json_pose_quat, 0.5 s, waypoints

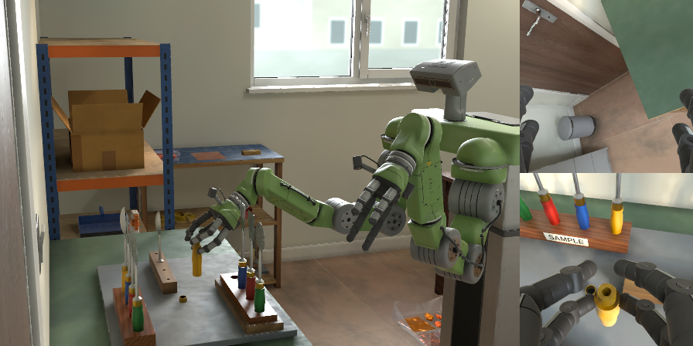R 774 -66 165, 79 19 -58, 24 -97 0, 15, tips 18 -16 147, 18 15 147, -18 18 148, -18 -18 148. L 543 469 352, 66 33 -68, -29 -72 -63, 126, tips 18 74 147, 18 -74 147, -18 -74 147, -18 74 147. Base. Camera 1104 1589 745, -29 -93 -22, -96 29 1
{"right": {"position": [0.774, -0.066, 0.165], "rotation": [0.053, -0.884, -0.107, -0.453], "gripper": 0.015, "thumb": [0.018, -0.016, 0.147], "index": [0.018, 0.015, 0.147], "middle": [-0.018, 0.018, 0.148], "ring": [-0.018, -0.018, 0.148]}, "left": {"position": [0.543, 0.469, 0.352], "rotation": [0.270, -0.881, 0.254, -0.295], "gripper": 0.126, "thumb": [0.018, 0.074, 0.147], "index": [0.018, -0.074, 0.147], "middle": [-0.018, -0.074, 0.147], "ring": [-0.018, 0.074, 0.147]}, "base": [0.000, 0.000, 0.000]}

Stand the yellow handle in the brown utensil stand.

{"right": {"position": [0.674, -0.062, 0.161], "rotation": [0.064, -0.882, -0.126, -0.450], "middle": [-0.018, 0.012, 0.145], "ring": [-0.018, -0.011, 0.146]}, "left": {"rotation": [0.271, -0.880, 0.254, -0.295]}}
